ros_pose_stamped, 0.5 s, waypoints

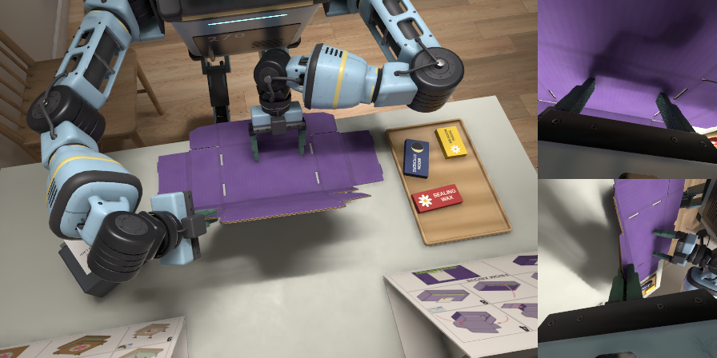R 585 -131 154, -40 46 -79, -89 1 46, 2. L 398 32 18, 42 -1 -91, 3 100 0, 100. Base. Camera 820 -48 784, -42 5 -91, 16 99 -2
right_pose: {position: {x: 0.5846, y: -0.1307, z: 0.1538}, orientation: {x: -0.624, y: 0.711, z: 0.324, w: 0.002}}
right_gripper: {position: 0.0020}
left_pose: {position: {x: 0.3977, y: 0.0316, z: 0.0177}, orientation: {x: 0.013, y: 0.976, z: -0.003, w: 0.216}}
left_gripper: {position: 0.0996}
base: {forward: 0.0000, left: 0.0000, turn_left: 0.000}

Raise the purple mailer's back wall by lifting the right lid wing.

right_pose: {position: {x: 0.5866, y: -0.1311, z: 0.1518}, orientation: {x: -0.625, y: 0.711, z: 0.323, w: 0.001}}
right_gripper: {position: 0.0260}
left_pose: {position: {x: 0.3996, y: 0.0319, z: 0.0057}, orientation: {x: 0.009, y: 0.978, z: -0.008, w: 0.209}}
left_gripper: {position: 0.0997}
base: {forward: -0.0002, left: -0.0004, turn_left: 0.000}
